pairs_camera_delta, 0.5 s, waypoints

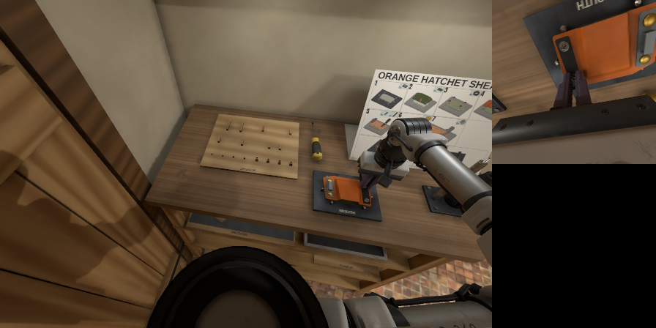R 373 62 686, 1 60 80, -97 -20 15, 7. Base. Camera 632, 0 -61 -79

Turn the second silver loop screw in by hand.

position x=-1 y=+0 z=+0 rotation rx=+0.0 ry=+15.5 rz=+21.2 grip=-7 | base forward=+0 left=+0 turn_left=+0.0
